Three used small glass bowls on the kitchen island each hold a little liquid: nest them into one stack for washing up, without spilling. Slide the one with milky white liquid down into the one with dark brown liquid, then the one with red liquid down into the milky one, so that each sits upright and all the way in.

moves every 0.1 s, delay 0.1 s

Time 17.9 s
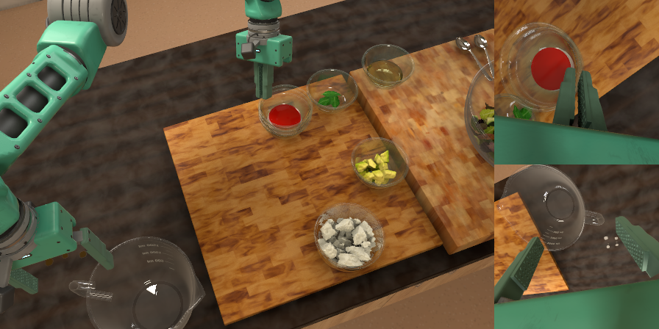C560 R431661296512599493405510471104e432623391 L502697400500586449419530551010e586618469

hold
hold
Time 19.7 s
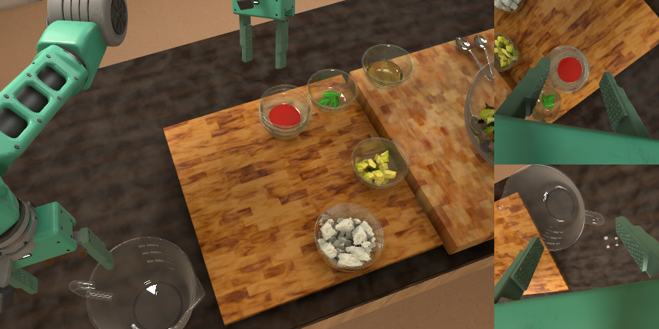C560 R431661296512599493405510471104e432623391 L502667400501586449420531551070e588613470

hold
hold
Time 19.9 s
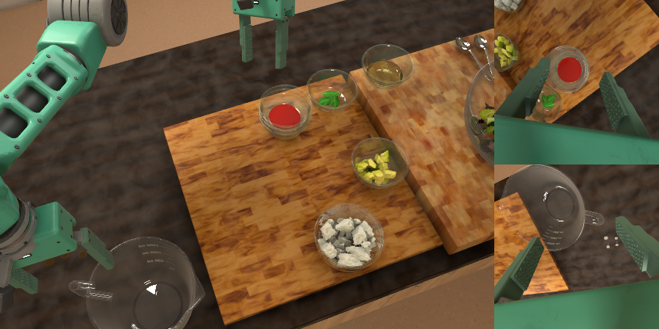C560 R431661296512599493405510471104e432623391 L502667400501586449420531551070e588613470

hold
hold
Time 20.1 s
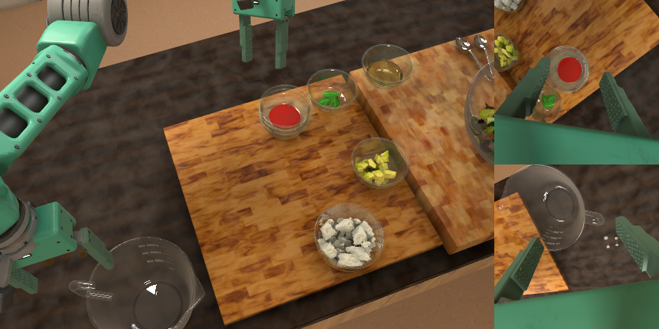C560 R431661296512599493405510471104e432623391 L502667400501586449420531551070e588613470

done
